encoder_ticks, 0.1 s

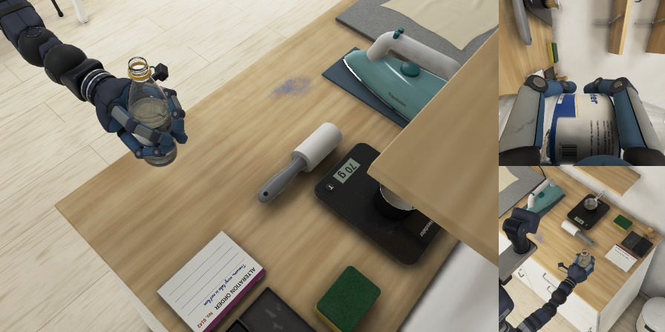R joints 5 -4 96 -11 -1 45, 523 14 1089, 100 10 0, 7 -71 71, 19, tips 0 -22 141, 16 -1 138, -3 13 138, -11 0 138. Torso joints 531. Base. Camera 850 -205 1597, -34 43 -83, 73 68 5
2106,1997,3136,1926,2038,2564,19,0,-22,141,16,-1,138,-3,13,138,-11,0,138,531,0,0,2048

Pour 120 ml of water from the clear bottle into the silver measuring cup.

2140,2010,3133,1839,2028,2569,4,0,-11,136,7,2,135,1,4,135,-2,-4,134,531,0,0,2048
